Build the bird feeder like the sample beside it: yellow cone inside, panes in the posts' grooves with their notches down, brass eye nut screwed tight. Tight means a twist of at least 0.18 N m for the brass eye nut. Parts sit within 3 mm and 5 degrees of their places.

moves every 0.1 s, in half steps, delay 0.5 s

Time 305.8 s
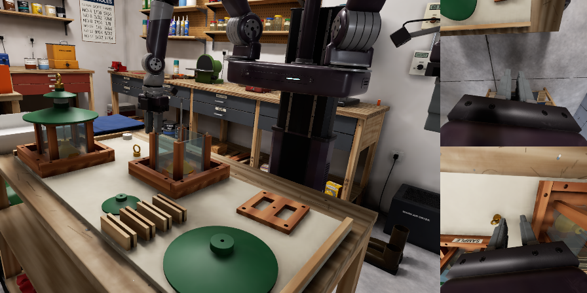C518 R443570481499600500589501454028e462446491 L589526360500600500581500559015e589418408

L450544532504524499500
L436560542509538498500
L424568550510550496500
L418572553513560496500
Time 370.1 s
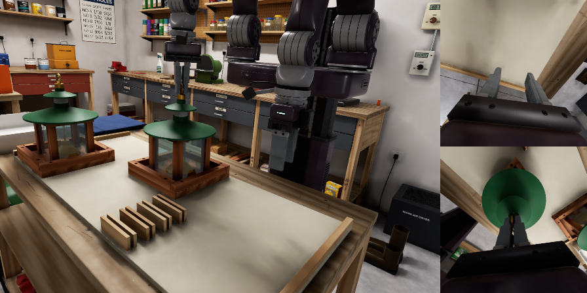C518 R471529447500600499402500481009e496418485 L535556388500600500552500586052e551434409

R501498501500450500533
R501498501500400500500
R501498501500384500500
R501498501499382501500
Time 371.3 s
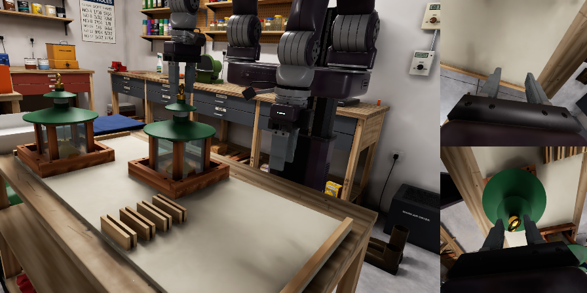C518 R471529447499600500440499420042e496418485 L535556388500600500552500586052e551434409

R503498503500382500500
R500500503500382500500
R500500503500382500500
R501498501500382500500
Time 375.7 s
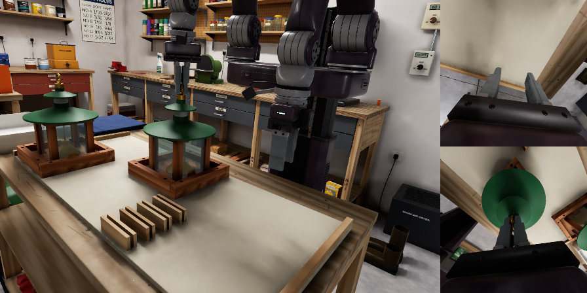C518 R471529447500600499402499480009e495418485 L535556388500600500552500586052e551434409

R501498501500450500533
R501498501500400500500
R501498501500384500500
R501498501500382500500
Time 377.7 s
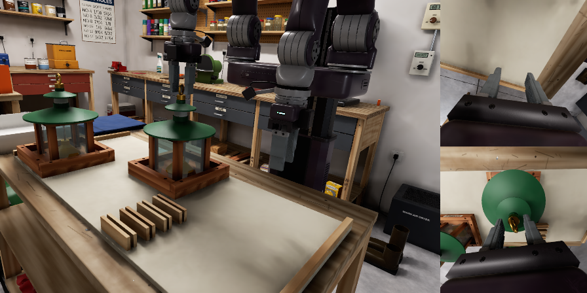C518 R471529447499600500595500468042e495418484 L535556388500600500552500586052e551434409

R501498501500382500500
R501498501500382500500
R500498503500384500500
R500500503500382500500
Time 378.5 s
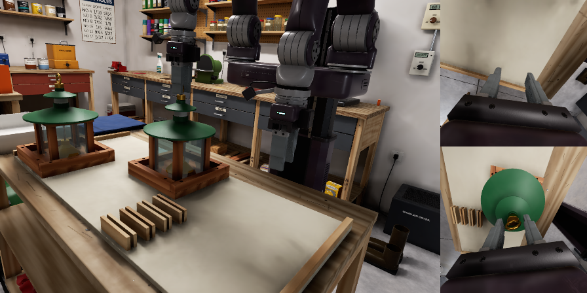C518 R471529447499600500510500600042e495418484 L535556388500600500552500586052e551434409

R500498503499612501500
R500498503499620501497
R501498504500618500500
R501500504501618499504
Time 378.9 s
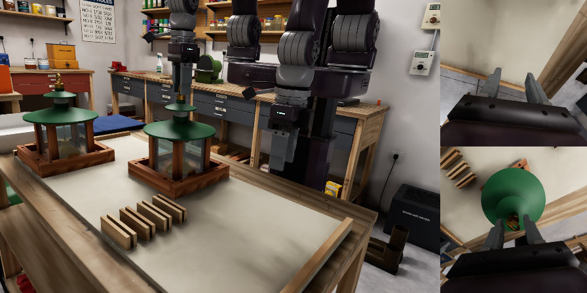C518 R471529447500600500440500580026e495418485 L535556388500600500552500586052e551434409

R501500504501618499500
R501498504500618500500
R503498503500616500500
R503498503500618500500
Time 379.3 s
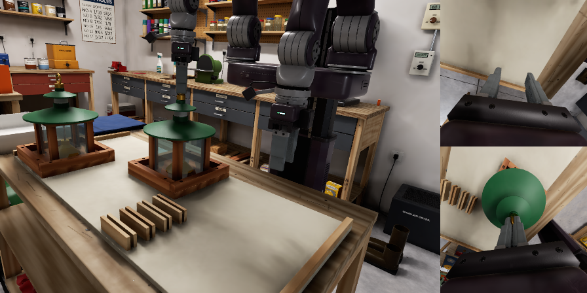C518 R471529447499600499516501599006e496418485 L535557388500600500552500586052e551434409

R503498503501618499500
R503498503501618499500
R501498501500618500500
R501500501500618500500
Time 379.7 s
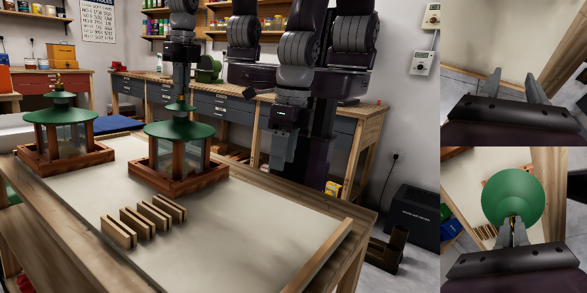C518 R471529447500600499587501549010e496418485 L535556388500600500552500586052e551434409

R501498501500618500497
R501498501500616500509
R501498501500618500500
R500498503500618500500
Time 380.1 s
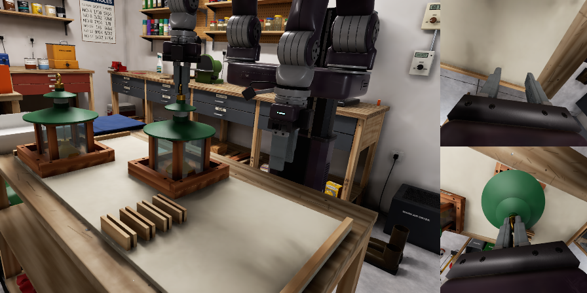C518 R471529447500600500593500463010e496418485 L535556388500600500552500586052e551434409

R500498503500618500500
R500500503500618500500
R501500504500618500500
R501498504500618500500
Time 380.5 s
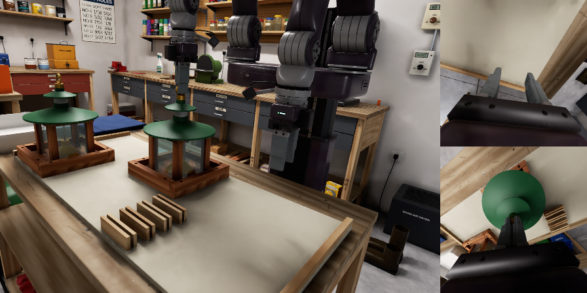C518 R472529447500600500530500405010e496418485 L535557388500600500552500586052e551434409

R501498504500618500500
R503498503500618500500
R503498503501616501500
R501498501501608501500
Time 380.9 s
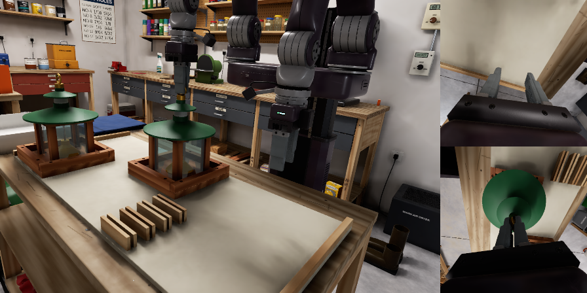C518 R471529447500600500444500417010e495418485 L535557388500600500552500586052e551434409

R501498501500568500500
R501498501500526500500
R503498503500504500497
R501498501500498500509
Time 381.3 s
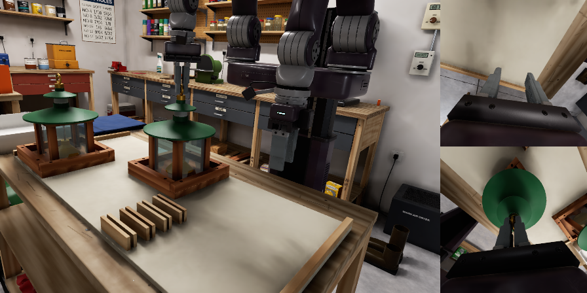C518 R471529447500600499400500491010e495418485 L535556388500600500552500586052e551434409

hold
hold
hold
R501500501
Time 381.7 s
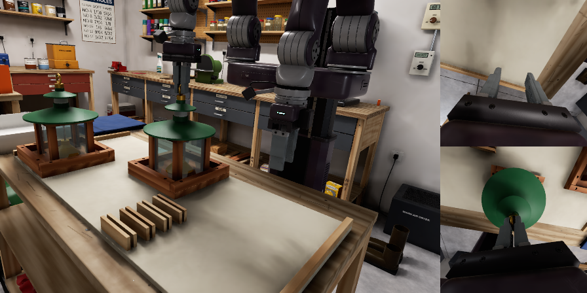C518 R471529447500600500405500533010e495418485 L535556388500600500552500586052e551434409

hold
hold
hold
R501498501499456501533
R501498501499410501500
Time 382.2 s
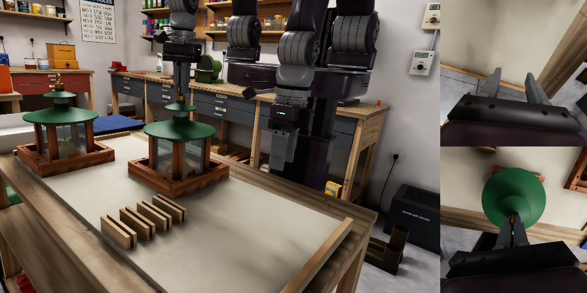C518 R471529447500600500405500532009e495418485 L535556388500600500552500586052e551434409

R503498503500394500500
R503498503500394500500
R500498503500392500500
R500498503500392500500
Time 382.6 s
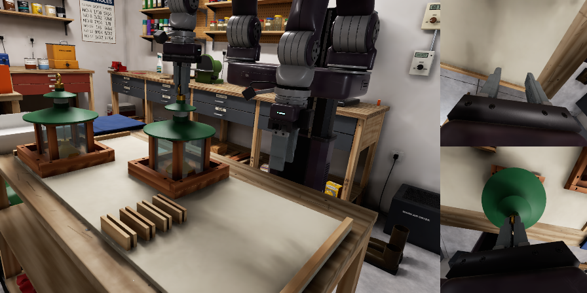C518 R471529447499600500402500519016e495418485 L535556388500600500552500586052e551434409

R501500501501392499500
R501500501500394500500
R501498501500394500500
R501498501500394500500
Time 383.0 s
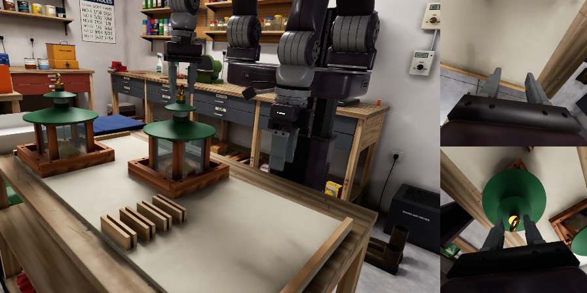C518 R471529447499600499413499451042e496418485 L535556388500600500552500586052e551434409

R501498501500392500500
R500498503500392500500
R500498503500394500500
R501498501500408500468
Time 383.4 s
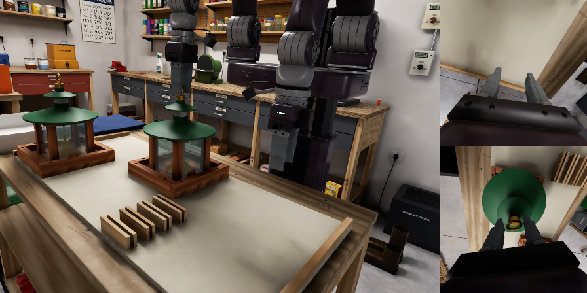C518 R471529447499600500485499401042e496418485 L535556388500600500552500586052e551434409

R501498501500484500500
R503498503500564500500
R501500501500600500500
R501500501500608500497
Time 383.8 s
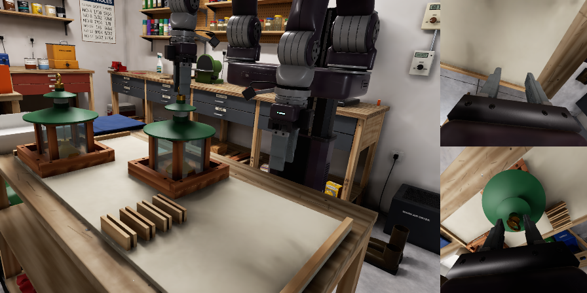C518 R471529447499600499562500421042e495418485 L535556388500600500552500586052e551434409

R500498503500608500500
R501498504500608500504
R501498504500608500500
R500498503500602500500
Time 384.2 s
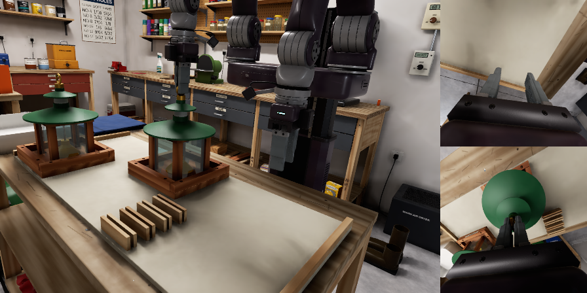C518 R471529447499600500540500408010e496418485 L535556388500600500552500586052e551434409

R501498504500578500500
R501498504500550500500
R500498503500494500500
R501498504500476500500
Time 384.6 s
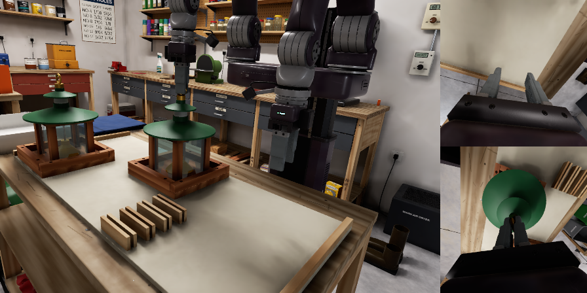C518 R471529447500600500461499408011e495418485 L535557388500600500552500586052e551434409

hold
R501498501500500500497
hold
hold
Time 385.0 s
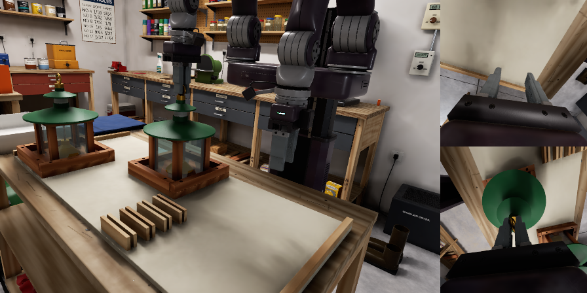C518 R471529447500600500434500425010e495418485 L535557388500600500552500586052e551434409

R503498503500514500503
R503498503500528500500
R500498503500534500500
R500498503500536500500
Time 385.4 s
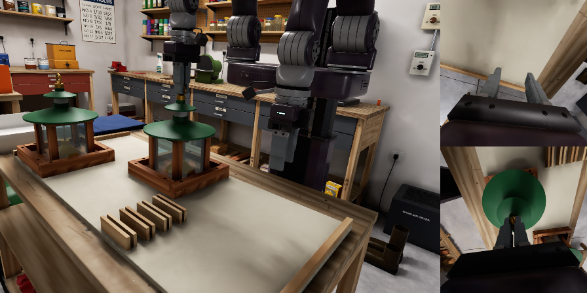C518 R471529447500600500437499422006e495418485 L535556388500600500552500586052e551434409

R501498504500536500500
R501498504500534500500
R501498504500522500500
hold
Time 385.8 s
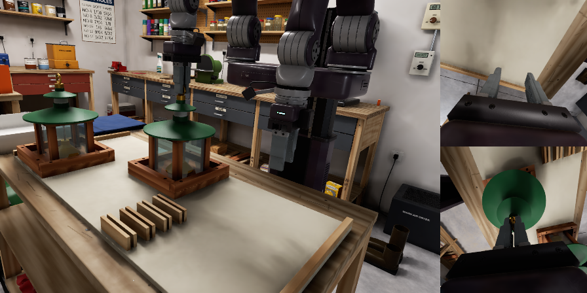C518 R471529447500600499425500434011e495418485 L535557388500600500552500586052e551434409

hold
R501498504500502500529
hold
hold
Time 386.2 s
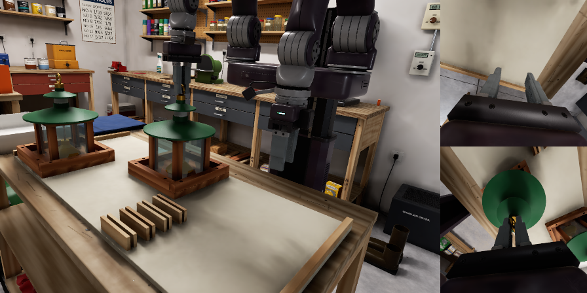C518 R471529447500600499412499452013e495418485 L535557388500600500552500586052e551434409

hold
hold
R501486501
R501470501
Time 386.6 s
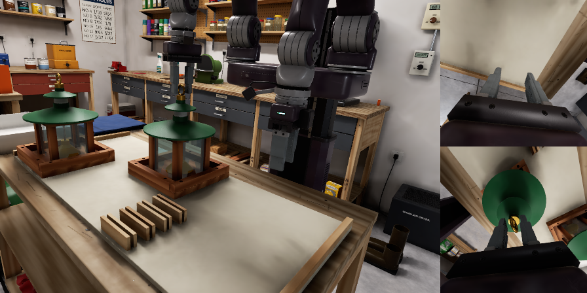C518 R471529447500600499412499453042e495418485 L535556388500600500552500586052e551434409

R501452501
R504438504
R513440518
R523452534
R533468554
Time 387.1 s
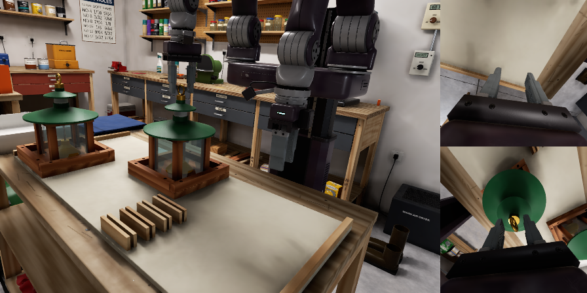C518 R471527447500600499412499453042e496416486 L535557388500600500552500586052e551434409

R542482567
R541490563e528476542 Le501500501
R533496551e519478529 Le503502503
R522500536
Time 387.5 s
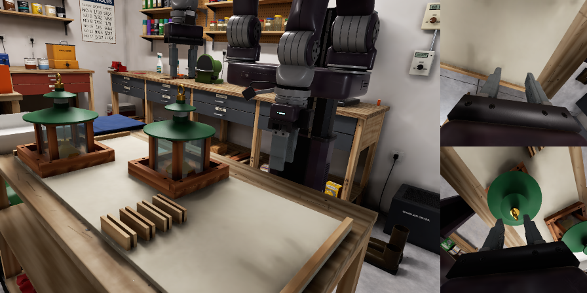C518 R473515449500600499412499453042e502410495 L535557388500600501552500586052e551434409

R515500522
R508498512
hold
hold
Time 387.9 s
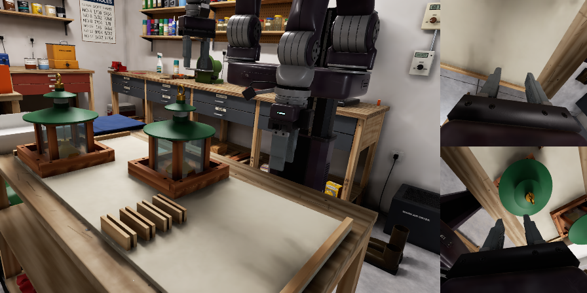C518 R481511462499600499412499453042e509405505 L535556389500600500552500586052e551434409

hold
hold
hold
hold
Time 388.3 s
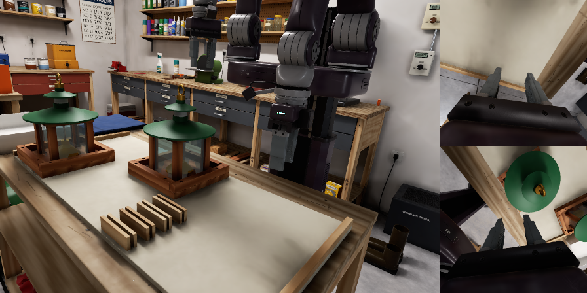C518 R484511466500600499412499453042e510405507 L535557388500600500552500586052e551434409

hold
hold
hold
hold
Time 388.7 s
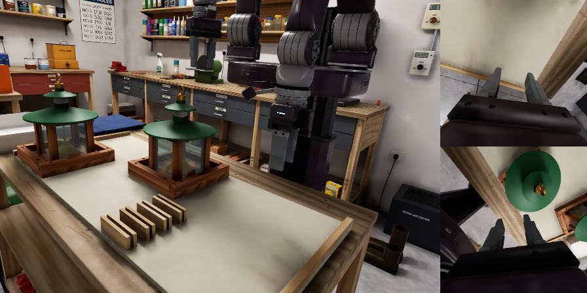C518 R484511466500600499412499453042e510405507 L535556388500600500552500586052e551434409

hold
hold
hold
hold
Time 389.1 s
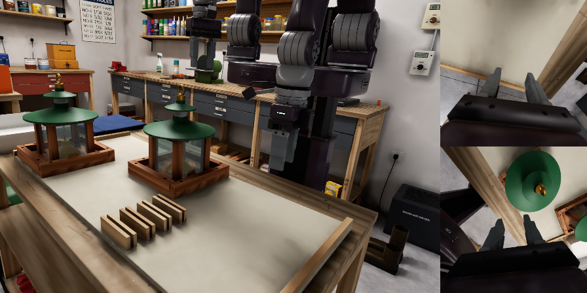C518 R484511466500600499412499453042e510405507 L535556388500600500552500586052e551434409

done
